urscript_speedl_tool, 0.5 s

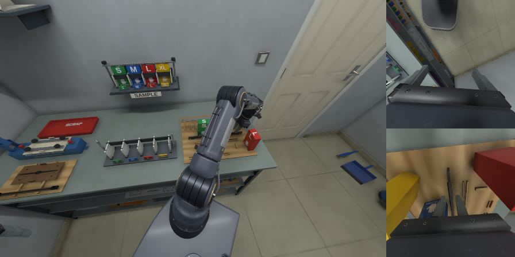R 288 668 572, -26 97 -3, 13 0 -99, 24. L -471 435 -40, 0 100 0, -45 0 -89, 110. Base. Head -63 49. Camera 737, 0 75 66, 100 0 0

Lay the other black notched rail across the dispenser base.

speedl(in_tool([0.004, 0.001, 0.012, 0.00, 0.00, 0.00]), a=5) # right
rq_move(199) # right
speedl(in_tool([0.000, 0.000, 0.000, 0.00, 0.00, 0.00]), a=5) # left
rq_move(0) # left
set_base([0.000, 0.000, 0.000])
set_head([0.00, 0.00])
